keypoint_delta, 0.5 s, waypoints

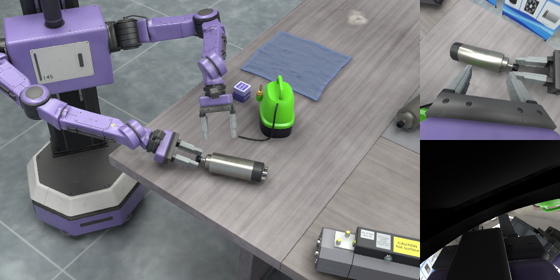R -23 1223 1173, 94 30 -18, 25 -23 94, 36. L 51 1157 1208, 13 77 -62, -97 24 10, 76. Camera 2007, 1 70 72, 100 -2 0

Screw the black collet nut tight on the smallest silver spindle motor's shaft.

R490497502501498504499500496 L502451576544502512469531538
